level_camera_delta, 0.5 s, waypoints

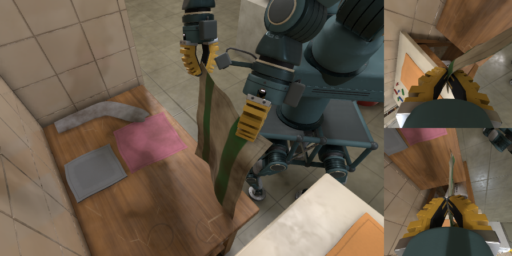R 10 319 457, 3 91 -41, 91 15 40, 0. L 93 319 265, -30 84 -45, 40 53 74, 1. Camera 1231, -2 76 65, 100 3 0

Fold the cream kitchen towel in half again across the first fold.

R476519490497500508499 L476519490494512501501
